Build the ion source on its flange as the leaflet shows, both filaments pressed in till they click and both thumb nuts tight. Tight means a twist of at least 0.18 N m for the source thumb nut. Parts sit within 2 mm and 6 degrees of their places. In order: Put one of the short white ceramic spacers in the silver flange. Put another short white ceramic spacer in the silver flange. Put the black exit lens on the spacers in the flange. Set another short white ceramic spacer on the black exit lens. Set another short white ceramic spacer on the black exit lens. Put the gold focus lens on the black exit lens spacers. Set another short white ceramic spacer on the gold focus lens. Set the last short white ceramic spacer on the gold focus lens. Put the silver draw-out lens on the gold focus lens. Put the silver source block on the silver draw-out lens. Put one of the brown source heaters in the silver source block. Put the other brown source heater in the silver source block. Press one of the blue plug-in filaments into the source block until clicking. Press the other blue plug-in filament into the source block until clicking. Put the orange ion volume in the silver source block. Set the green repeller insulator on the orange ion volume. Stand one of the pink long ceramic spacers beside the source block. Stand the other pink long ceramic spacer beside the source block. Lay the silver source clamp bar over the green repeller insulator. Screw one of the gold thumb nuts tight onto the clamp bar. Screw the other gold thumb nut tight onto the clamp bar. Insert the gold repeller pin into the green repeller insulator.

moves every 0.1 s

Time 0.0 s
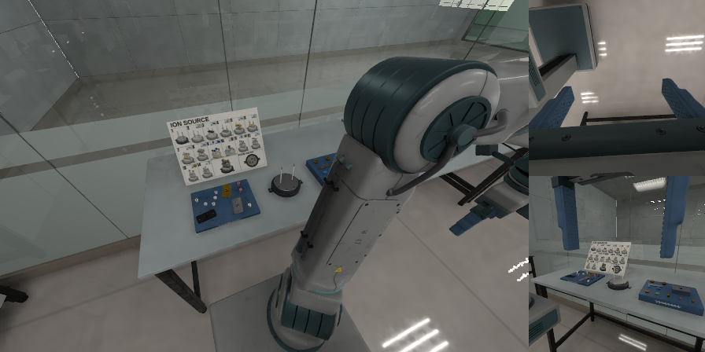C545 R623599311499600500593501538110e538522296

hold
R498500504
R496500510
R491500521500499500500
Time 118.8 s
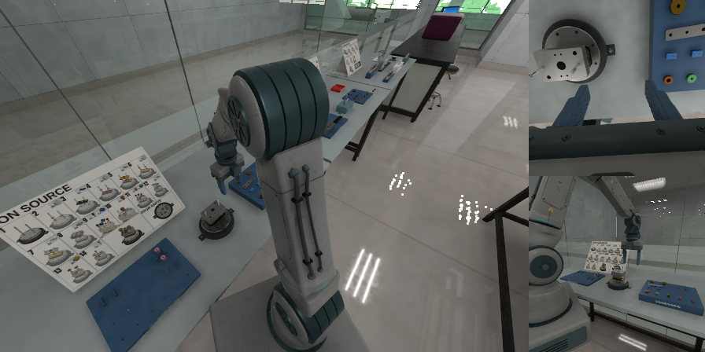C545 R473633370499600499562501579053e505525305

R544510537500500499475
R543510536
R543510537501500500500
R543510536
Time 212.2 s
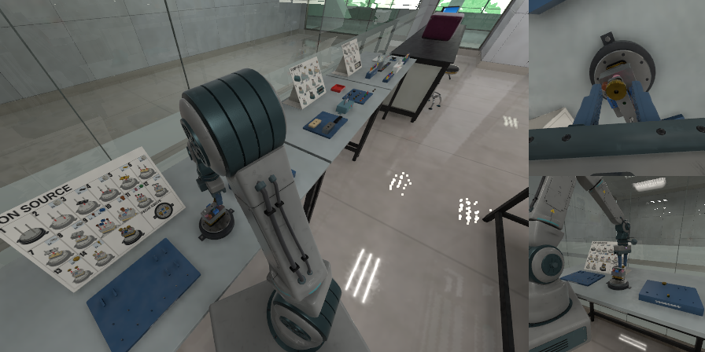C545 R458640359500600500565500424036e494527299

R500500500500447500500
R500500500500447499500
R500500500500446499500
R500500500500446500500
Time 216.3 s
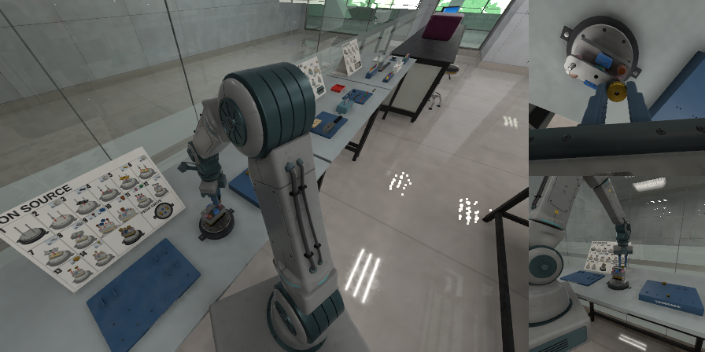C545 R458641359500600500516500599023e502527306

R501500499500557500500
R501500499499557501500
R501500499499557501500
R501500499500557501500
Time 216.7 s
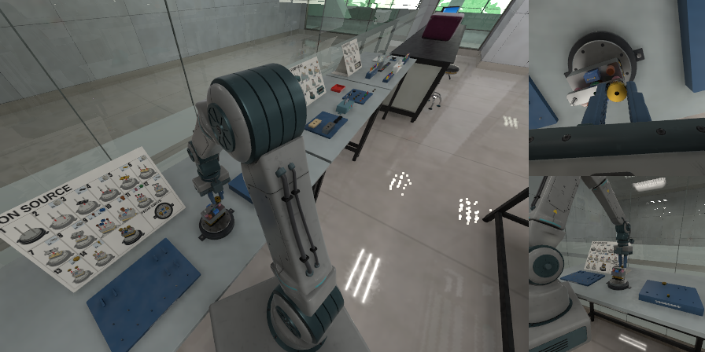C545 R458641359500600500578500563023e499527304

R501500499500558501500
R500500499499558501500
R500500499499557501500
R500500499500557501500
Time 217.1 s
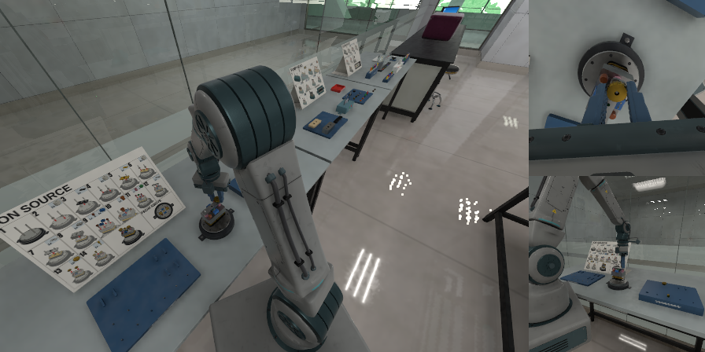C545 R458641359500600500597500474023e496527302

R500500499500557501500
R500500499500557501500
R500500499500557501500e490501491
R500500499500558501500
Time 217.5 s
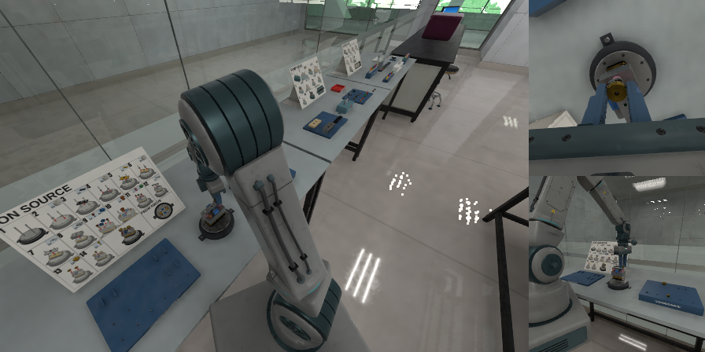C545 R458641359501600500555500416023e492528299

R500500499500558501500
R500500499501556501500
R500499499501538501500
R500499499500516500500
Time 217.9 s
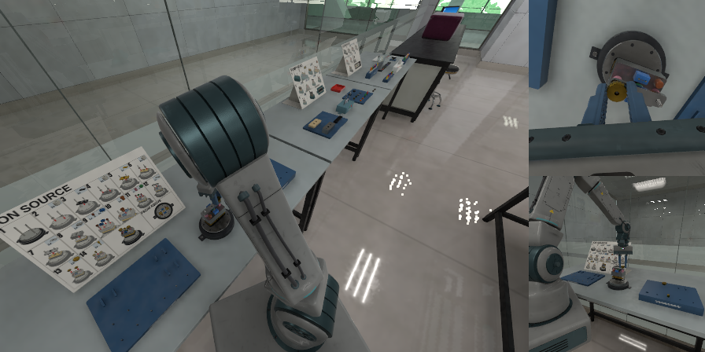C545 R458641359500600500474500403023e488528296

R500499499500503500500
hold
R500499499500499500514
R500499499500499500513
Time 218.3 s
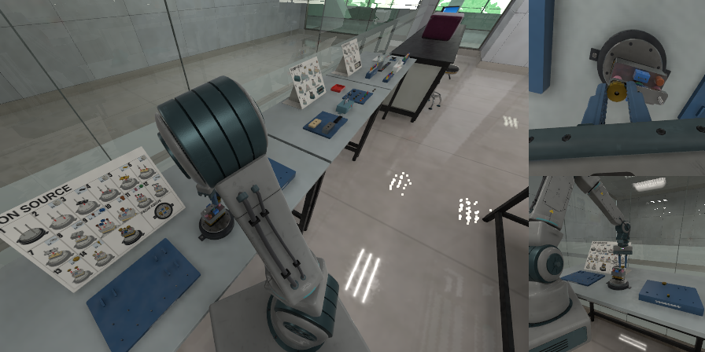C545 R458641359500600500471500404028e488528296

hold
hold
R501501501500499500500
R501500500500483500500
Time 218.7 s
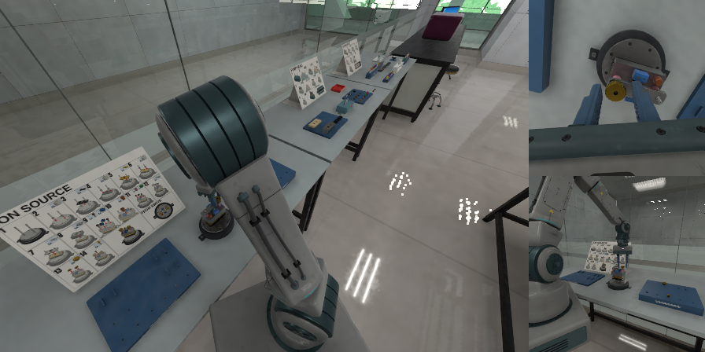C545 R458641359500600500472500404036e488528296

R500498500500461500500
R500497501500449500500
R500498501500447500500
R500498500500446499500
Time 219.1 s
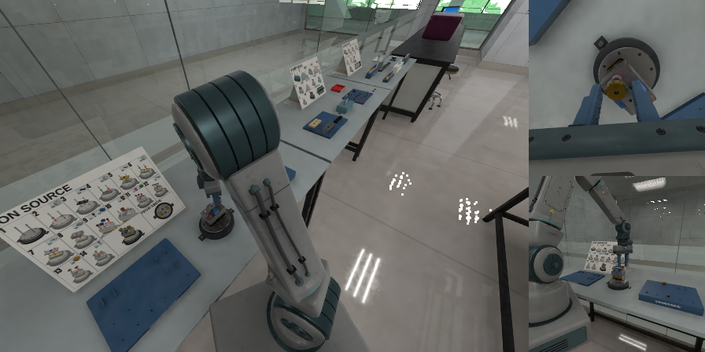C545 R458640359500600500526500404036e492527298

R500499500500446499500
R500499500500446500500
R500500500500447500500
R500500500500447500500
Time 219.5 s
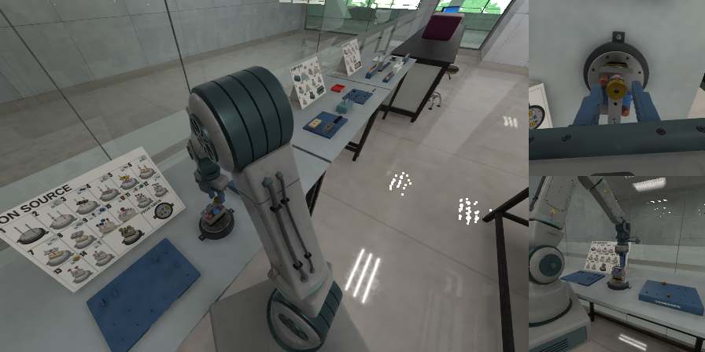C545 R458640359500600500591500459036e496527301

R500500500500446500500
R500500500500446499500
R500500500500446499500
R500500500500446500500
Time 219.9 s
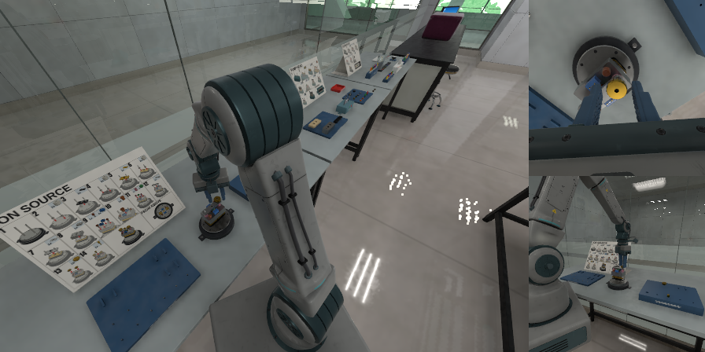C545 R458640359500600500593500536036e498527303

R500500500500447500500
R501499500500447500500
R500500500500446499500
R500500500501446499500
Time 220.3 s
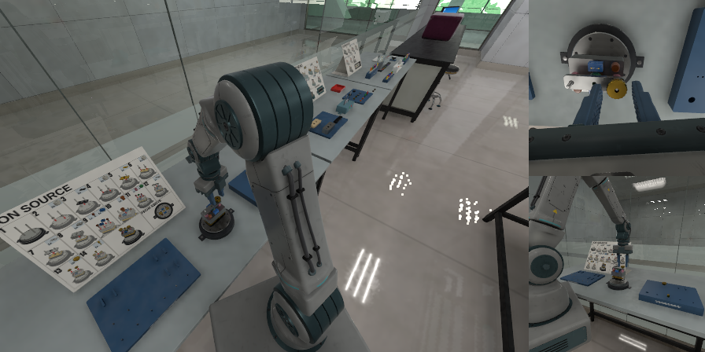C545 R458640359500600500541500591036e501527305

R500500500500446500500
R500500500500447500500
R500500500500447499500
R500500500500446499500e503500502
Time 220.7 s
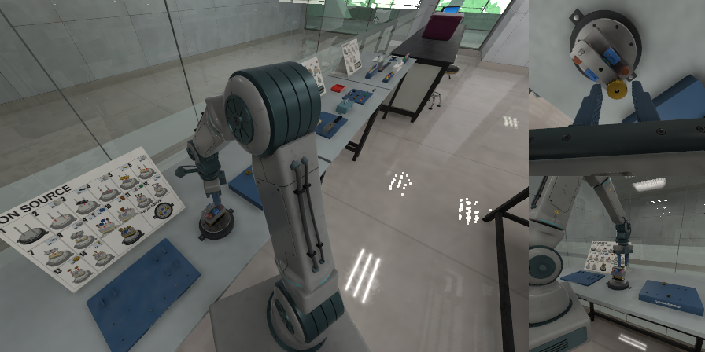C545 R458640359500600500465500594036e504527307

R500500500500446500500
R500500500500446500500
R500501500500446500500
R500501500501447500500
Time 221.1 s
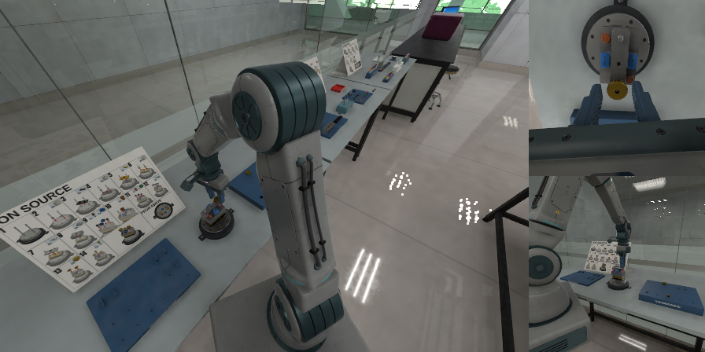C545 R458640359500600500409500540036e506527309

R500501500501447500500
R501501500500446500500
R500501500500448499500
R500501500500464500500
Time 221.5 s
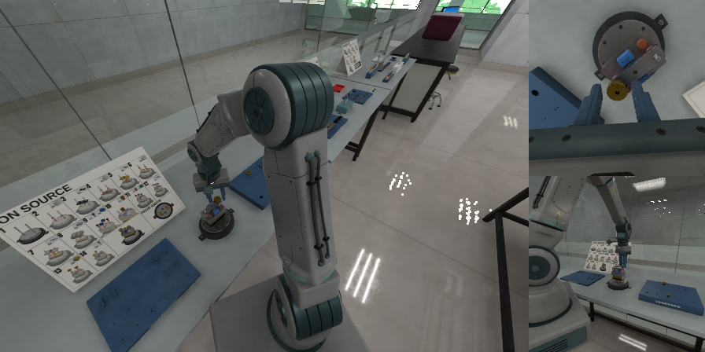C545 R458641359500600500406500465036e509527312

R500500500500485500500
R500500500500497500500
R500500500500500500479
hold
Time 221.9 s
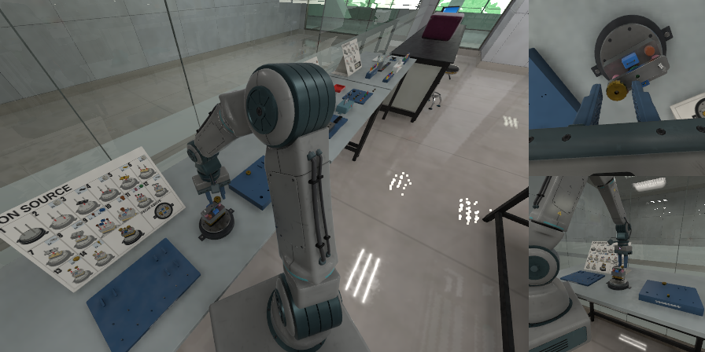C545 R458641359500600500412500452031e510528313

hold
hold
R500500500500502500500
R500500500500519500500
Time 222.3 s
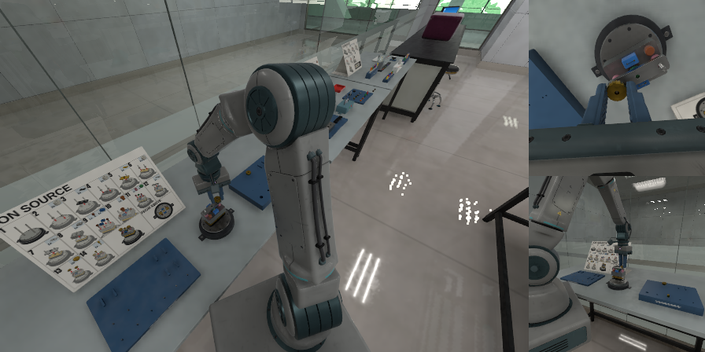C545 R458641359500600500410500456023e510528313

R500500500500541500490
R500500500500554501500
R500500500500557501500
R500500500500557501500
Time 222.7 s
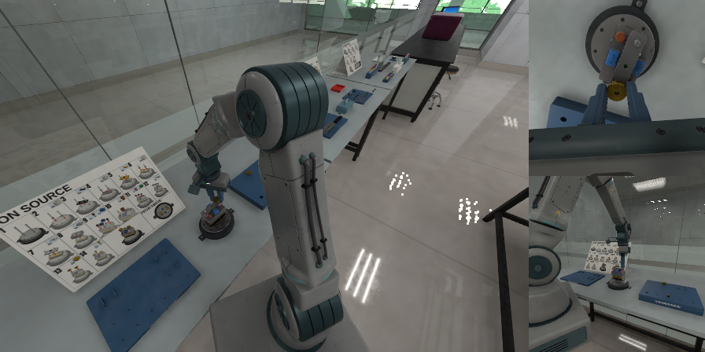C545 R458641359500600500402500521023e507527310

R500500500500557501500
R500500500500557501500
R500499500500557501500
R501499500500557501500
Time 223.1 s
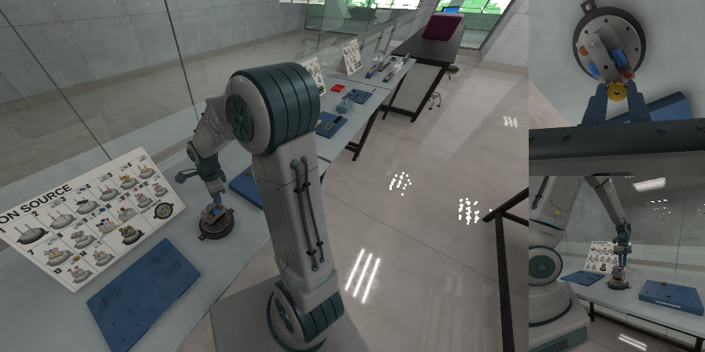C545 R458641359501600500459500591023e504527308

R501499500500558501500
R501499500500558501500
R501499500500557501500
R501499499500557501500
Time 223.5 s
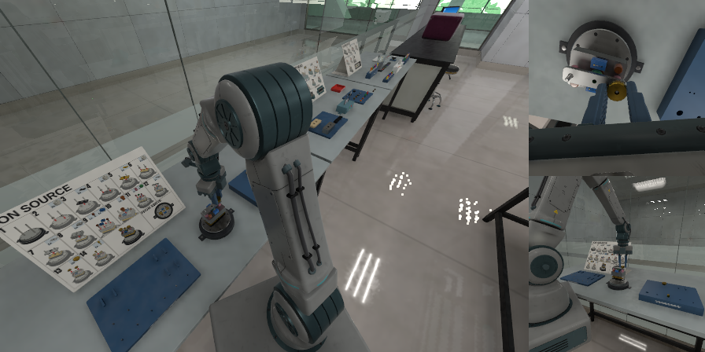C545 R458641359500600500530500595023e501527306

R501499499500557501500
R501499499500557500500
R501499499500557500500
R501499499500558501500
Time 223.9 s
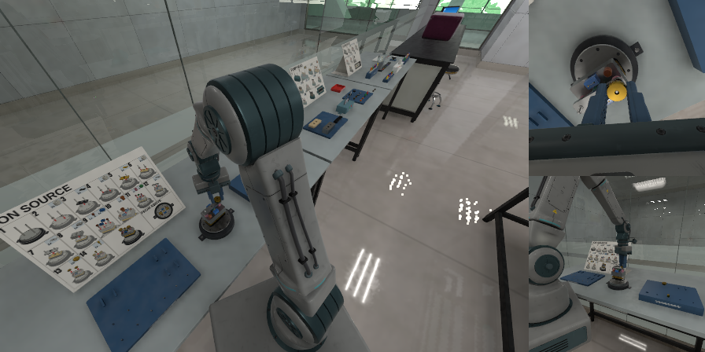C545 R458641359500600500595500532023e498527303

R501499499500558501500e490500493
R501499499499557501500
R501499499499557501500
R500499499500557501500
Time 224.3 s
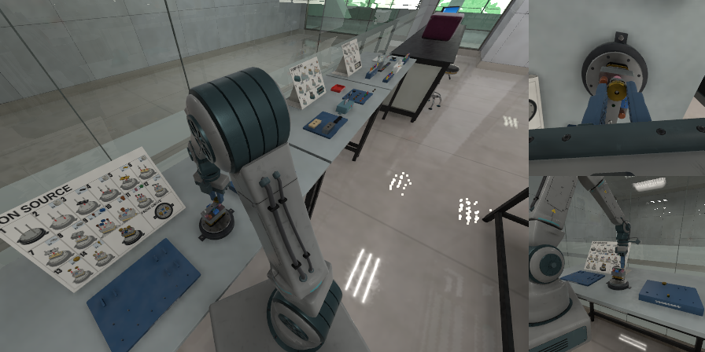C545 R458641359500600500587500451023e495527301

R500499499500557501500
R500499499500558501500
R500499499500558501500
R500499499500557501500
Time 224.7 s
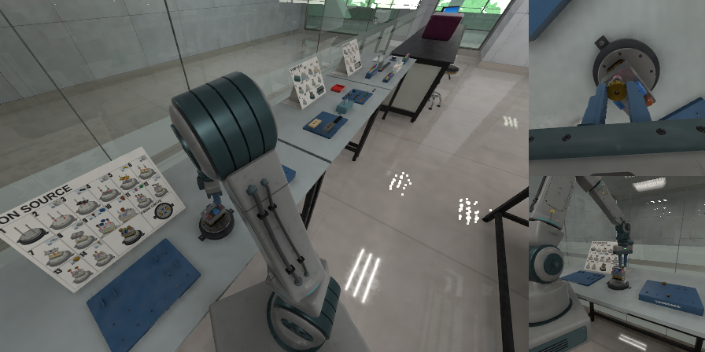C545 R458641359500600500521500402023e491528298

R500499499500555501500
R500499499500538501500
R500499500500517500500
hold
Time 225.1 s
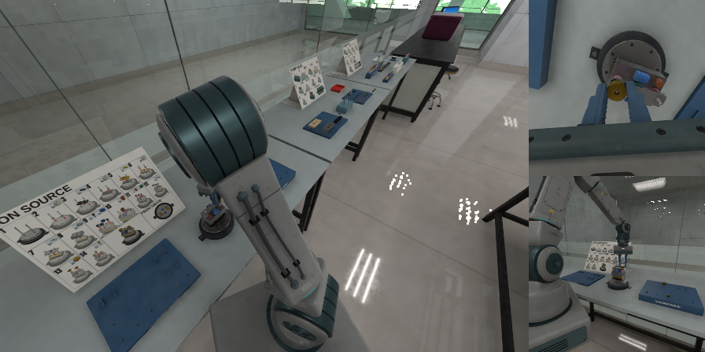C545 R458641359500600500477500403023e488528296

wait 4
R500498499
hold
hold
R500498499500500500515
R500498499500500500513
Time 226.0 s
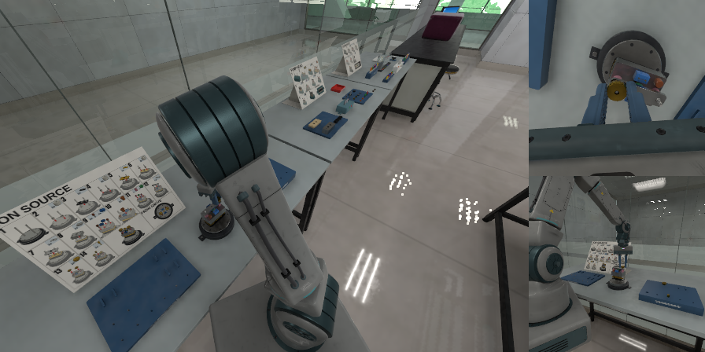C545 R458641359500600500476500403036e488528296

hold
R501500500
R501500501500492500500
R501499500500472500500
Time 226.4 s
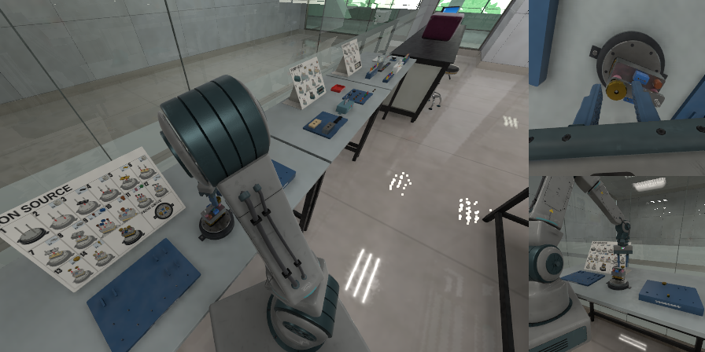C545 R458641359500600500485500401036e489528296

R500498500500454500500
R500498501500447500500
R500498501501446500500
R500499500501446500500
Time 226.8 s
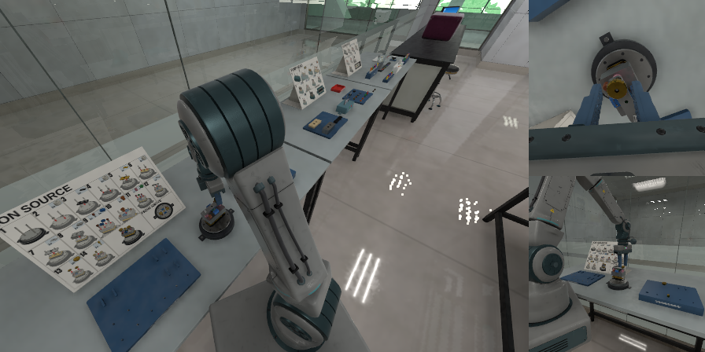C545 R458640359500600500558501419036e493527299

R500500500500446499500
R500500500500447499500
R500500500500447499500
R501499500500446500500
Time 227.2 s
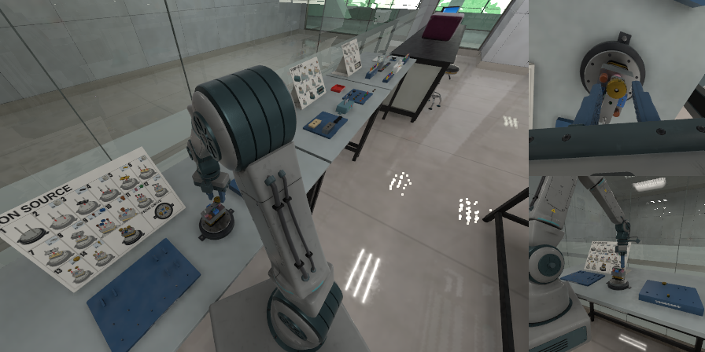C545 R458640359500600500599500483036e496527301

R500499500500446500500
R500500500500447499500
R500500500500446499500
R500500500500446499500
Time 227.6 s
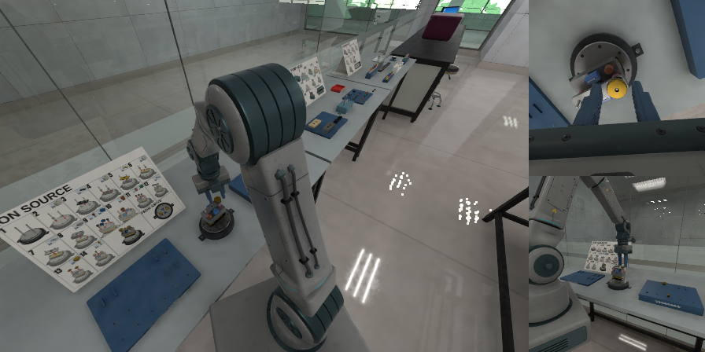C545 R458640359500600500587500550036e499527303

R500500500500447500500e504500502
R500500500500447500500
R500500500500446499500
R501500500500446499500
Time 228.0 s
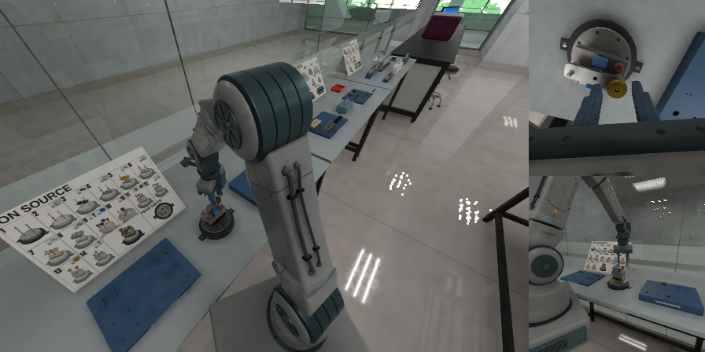C545 R458640359500600500517500599036e501526305

R500500500500446500500
R500500500500446500500
R500500500500447500500
R500500500501447500500
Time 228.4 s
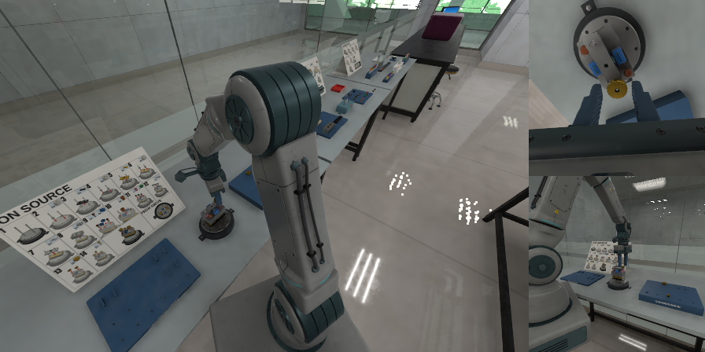C545 R458640359500600500442500582036e504527307

R500500500501446500500
R500500500500446499500
R500501500500446499500
R500501500500446500500
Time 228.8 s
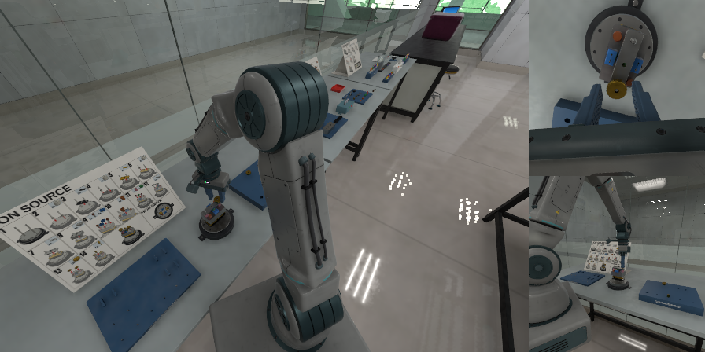C545 R458640359500600500401500516036e507527309

R501501500500447500500
R500501500500447500500
R500501500500454500500
R500501500500474500500
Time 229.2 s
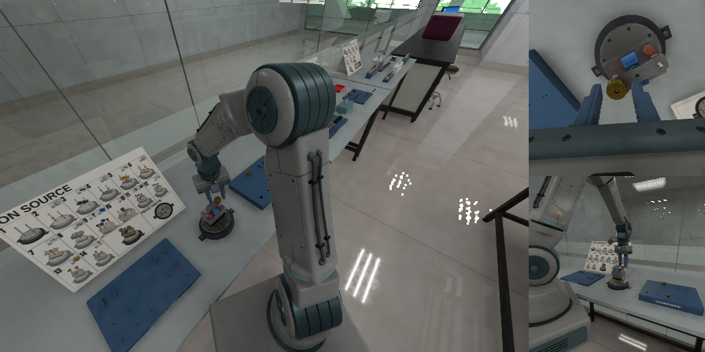C545 R458640359500600500414500449036e510528312

hold
hold
R500499500500501500479
hold
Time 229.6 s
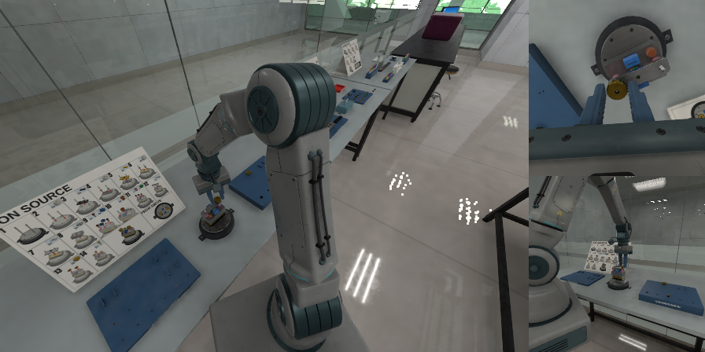C545 R458641359500600500415500448023e510528313

hold
R500500500
R500500500500509500500
R500500500500530500500
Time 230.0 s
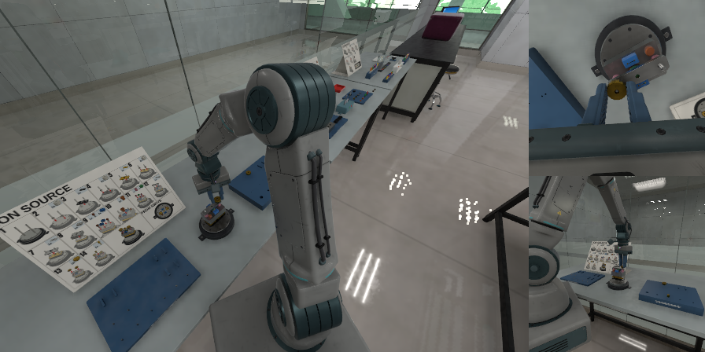C545 R458641359500600500410500457023e510528313

R500500500500548500500
R500500500500556500500
R500500500500557501500
R500500500500557501500
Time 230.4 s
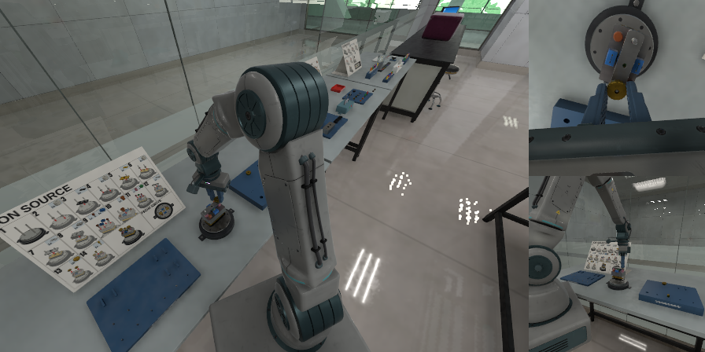C545 R458641359500600500406500535023e507527310

R500500500500557501500
R501500500500558500500
R501500500500558500500
R501500500500557501500e491499492
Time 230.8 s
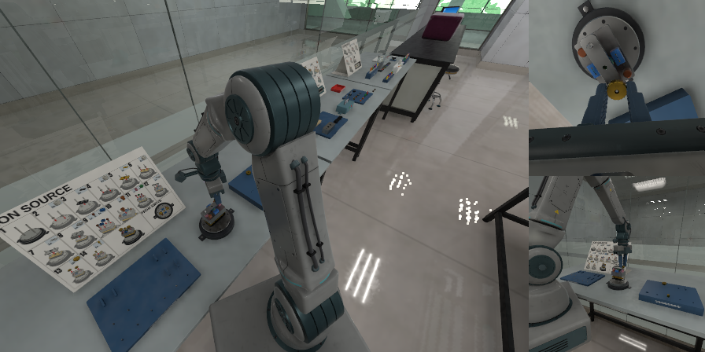C545 R458641359500600500464500593023e504527308

R501500500500557501500
R501500500500557500500
R501500500500557500500
R501500500500557500500
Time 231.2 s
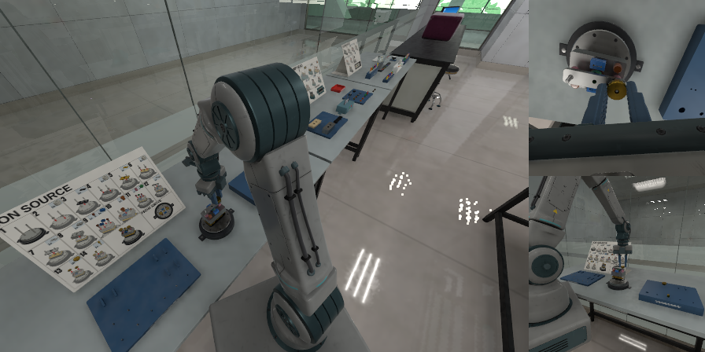C545 R458641359500600500544500590023e500527305

R501500500500558501500
R501500500500558501500
R501500499500557501500
R501500499499557501500
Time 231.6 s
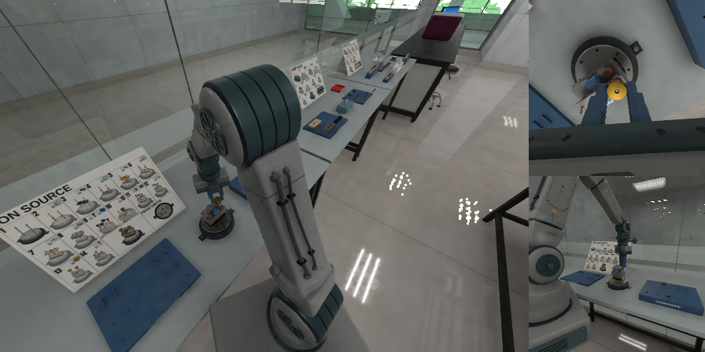C545 R458641359500600501596500527023e498527302

R501500499499558501500
R501500499499557501500
R501500499500557501500
R501499500500557501500
